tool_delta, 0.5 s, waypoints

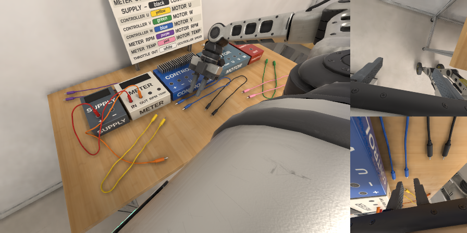R 78 409 415, -34 84 -41, 76 -1 -65, 24. L -487 263 -177, -11 98 17, 83 0 56, 110. Base. Head -43 54. Camera 479, 0 81 58, 100 0 0

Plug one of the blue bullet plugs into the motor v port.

R516503514511485514500 L500500500 B500500500
